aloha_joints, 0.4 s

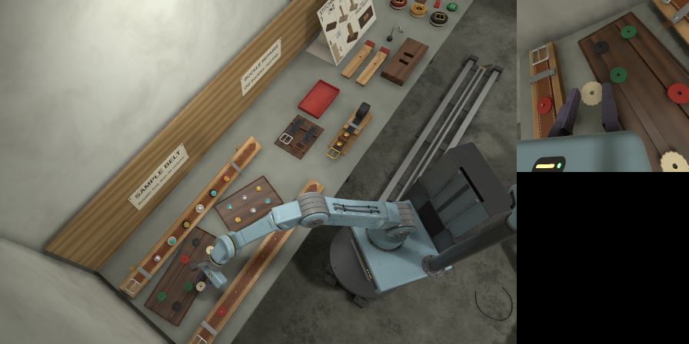R joints 12 54 11 69 63 25 80, 845 -9 73, 76 35 -55, 42 -91 0, 33. Torso joints 448. Base. Camera 639 283 1419, -9 -44 -89, -96 29 -5
[0.218, 0.943, 0.194, 1.200, 1.099, 0.428, 1.401, 0.46, 0.448, 0.000, 0.000, 0.000]

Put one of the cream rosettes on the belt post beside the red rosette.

[0.356, 0.856, 0.452, 1.500, 1.253, 0.372, 1.035, 0.42, 0.448, 0.000, 0.000, 0.000]
